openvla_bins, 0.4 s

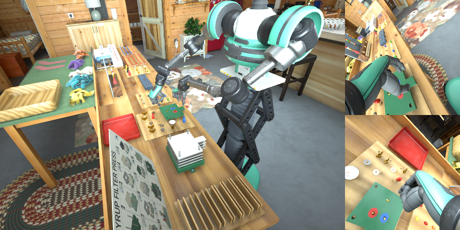R -82 -65 1187, 30 72 63, -88 46 -11, 0, tips 21 44 80, 17 47 124, 6 43 74, -10 40 66, -22 39 60. L 60 -91 1234, 5 81 58, 36 53 -77, 44, tips 15 -17 124, 24 -76 125, 6 -77 125, -10 -40 66, -22 -39 59. Base. Camera 719, -5 -81 -58

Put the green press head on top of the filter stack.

128 157 142 129 128 130 0 128 128 128 128 128 128 128 128 128 128 128 128 128 128 128 130 146 136 128 128 128 117 128 128 128 128 128 128 128 128 128 128 128 128 128 128 128 128 128 128
